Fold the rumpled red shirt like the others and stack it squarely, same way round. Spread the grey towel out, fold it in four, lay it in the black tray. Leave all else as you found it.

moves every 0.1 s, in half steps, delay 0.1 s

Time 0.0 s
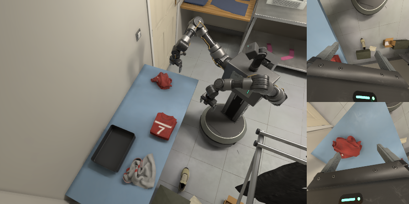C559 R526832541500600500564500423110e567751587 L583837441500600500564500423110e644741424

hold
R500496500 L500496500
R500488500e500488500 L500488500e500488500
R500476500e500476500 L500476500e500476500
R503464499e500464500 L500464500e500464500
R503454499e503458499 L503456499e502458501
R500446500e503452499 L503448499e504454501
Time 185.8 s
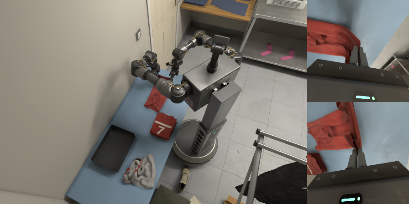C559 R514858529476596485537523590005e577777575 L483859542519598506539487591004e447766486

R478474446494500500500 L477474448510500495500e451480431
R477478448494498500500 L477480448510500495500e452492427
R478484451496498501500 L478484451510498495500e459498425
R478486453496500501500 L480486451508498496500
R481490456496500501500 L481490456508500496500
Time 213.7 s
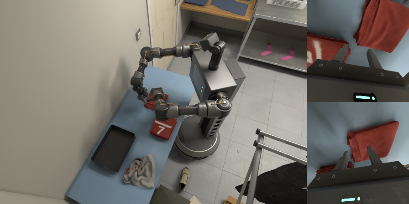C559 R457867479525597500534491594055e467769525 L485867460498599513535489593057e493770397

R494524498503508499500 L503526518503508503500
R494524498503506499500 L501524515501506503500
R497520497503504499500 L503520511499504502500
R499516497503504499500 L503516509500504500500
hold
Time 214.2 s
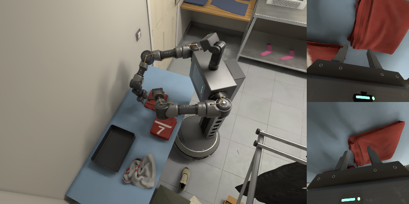C559 R455873479526596501539489591055e467774521 L485873464497599514541488591057e494775401

R500502500
L500500500
hold
hold
R499504496 L497504497500500500503
R498508493 L492506493498500499507
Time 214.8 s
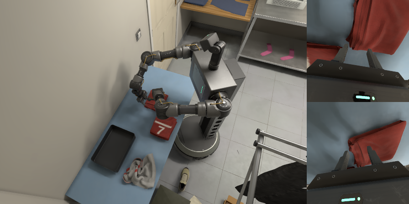C559 R455874479527596501540488591055e467775520 L485875465497599514542488590057e494776402

R499514491 L489510490
R500518494 L489514490497500497500
R501522496 L492520493497500497500
R501524498498500499500 L494522498
R501524498 L498524499
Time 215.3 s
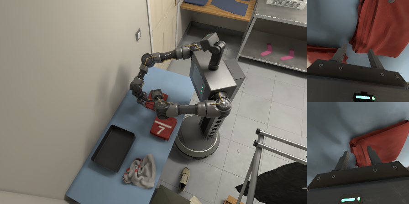C559 R455879477527596501540488591055e468778518 L483878463499599512541489590064e494777403

R500524500500500500500 L500526500500500500503
R500524500 L500526500
R500524500 L500526500
R500520500 L500522500e506528502
R500514500 L500516500e505526497
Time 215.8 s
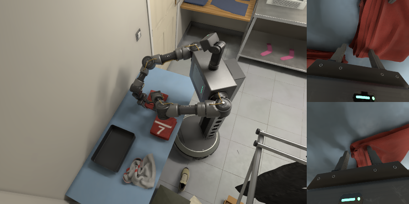C559 R455885477527596501540488591055e469782515 L483885463499599512542489590067e495782404

R501508498 L500508500e503518497
L500504500
R500500500
hold
hold
hold
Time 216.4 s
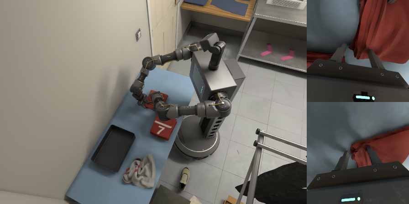C559 R455886477527596501540488591055e469784515 L483887463499599512541489590067e496786404

R500502500
R503504499 L500502500
R503506499 L500506500
R503506499 L500508500
R503506499 L500506500
R503508499 L500506500
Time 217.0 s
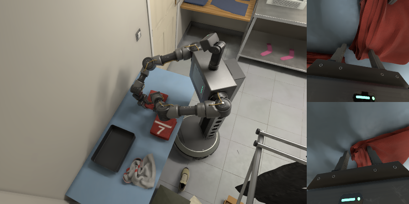C559 R455887477527596501540488591055e470784514 L482888463499599512541489590067e496786404

R503508499 L502506501
R503508499 L502506501
R502506501500500500494 L502506501500500500493
R503506503 L501504503
R503506503500500500489 L501502504498500499491
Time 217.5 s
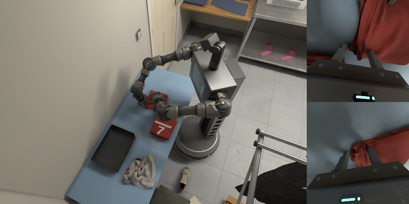C559 R455888477527596501540488591052e470785514 L483889463499599513541489590060e497787404

R503506505 L501504504
R503506505498500499494 L501506504499500502491
R504506506 L503506505
R503506503498500499495 L501506503498500499495
R503508505 L503506505
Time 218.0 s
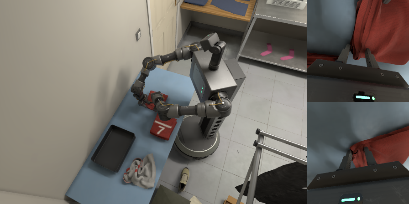C559 R456888478527596501540488591034e470785515 L483889465499599513542489590041e497788405

R503508505498500499495 L503506505498500499494
R503506505 L503506505
R503508505500500500494 L501508504500500500493
R503508505 L503506505
R503506505500500500495 L503508505498500499493
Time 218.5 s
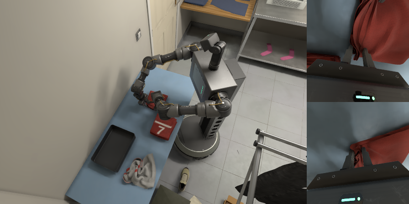C559 R457888479527596501540488591024e469785517 L484888466499599513542489590029e497788406

R502506507 L503508505
R504508508498500499493 L503506505498500499493
L502506507
R503508505500500500495 L503508505500500500493
R502508507 L503508505
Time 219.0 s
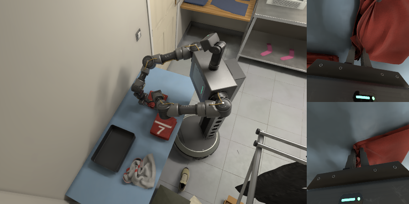C559 R457888480526596501540488591010e469785519 L484888467499599512542489590012e497788408

R504508508501500498497 L503508505500500500495
L504506508
R504506508 L504508508498500499500
R503506509 L504508508
R503508509 L504506506
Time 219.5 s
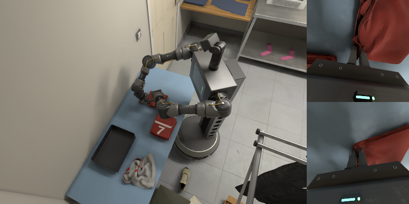C559 R458888481527596501540488591008e469784519 L485888469499599512542489590009e497788409

R503508505500500500500
hold
hold
R501506504
hold
R501508503
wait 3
R501502504 L501500503
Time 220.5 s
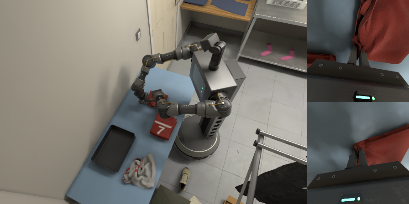C559 R458888481527596501540488591008e469784521 L485888469499599512542490590009e497788409

R501494504 L501494503
R502488507498500499500 L501488503
R503480505497500501500 L501482503498500499500
R502474507497500501500 L503474505
R503470505 L503470505
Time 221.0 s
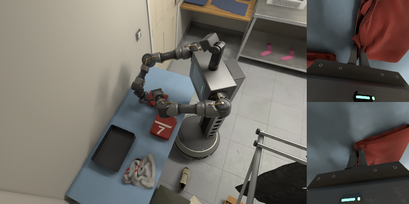C559 R458885482527596500540489591007e469783523 L485885470499599512542490590008e497786409

R503468505498500499500 L503466505498500499500
R503464505497500501500 L503466505
R502462507497500501500 L504462506498500499500
R502460507497500501500 L504460508497500501500
R502458507497500501500 L504458508
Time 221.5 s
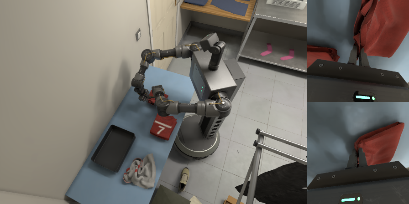C559 R459877484526597498540491591007e468777530 L486877471499599510542491590008e496780410

R504458508497500501500 L504456508497500501500
R504456508497500503500 L504456508497500503500
R504454508497502503500 L504454508497500503500
R502454507497502503500 L503454505497500503500
R503456505497500501500 L503454505
